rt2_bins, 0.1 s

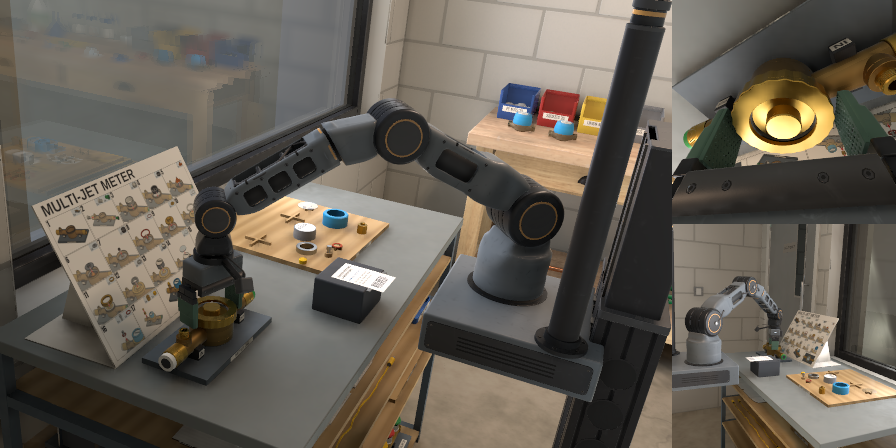R 531 342 73, 0 0 -100, 28 96 0, 94. Base. Camera -25 1240 694, 32 -87 -38, -92 -39 10

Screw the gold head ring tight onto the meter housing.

0 128 128 128 128 128 129 46 128 128 128
